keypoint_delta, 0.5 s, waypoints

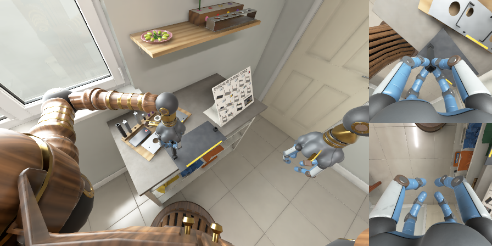R 480 560 222, 0 100 0, 19 0 98, 38, tips 0 -29 179, 28 0 179, 0 29 178, -28 0 179. L -62 619 347, 0 100 0, -59 0 81, 14, tips 0 17 177, 16 0 177, 0 -17 177, -17 0 178. Base. Camera 809, 0 79 61, 100 0 0

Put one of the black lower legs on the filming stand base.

R500500500499500495501500504t500500500i501500500m500499499r501500500 L501513499508500488491501511t500479487i469500478m500530479r531500478 B500500500
